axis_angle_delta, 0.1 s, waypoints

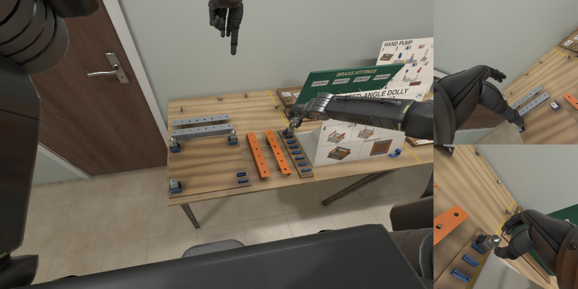R 570 -428 110, 1 -17 -99, 100 1 0, 36, tips 13 15 104, 20 64 106, 5 64 105, -8 34 56, -18 33 50. L 558 -110 462, 0 0 -100, -100 0 0, 81, tips 13 11 103, 20 -89 104, 5 -90 105, -9 -33 55, -18 -33 50. Base. Head -9 54. Camera 126 -13 642, 57 -9 -81, -15 -99 0

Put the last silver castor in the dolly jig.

right position: 0.0 0.1 -2.9; rotation: -0.20 -0.57 0.79 0.1; gripper: 3.7; thumb: 0.0 0.1 0.0; index: 0.0 -0.2 0.0; middle: 0.0 -0.1 0.0; ring: 0.0 0.0 0.0; little: 0.1 0.0 -0.1
left position: 0.0 0.0 0.0; rotation: -0.79 -0.61 -0.01 0.1; thumb: 0.0 0.0 0.0; index: 0.0 0.0 0.0; middle: 0.0 0.0 0.0; little: 0.1 0.0 0.0
base: 0.0 0.0 0.0
head: -0.1 -0.2
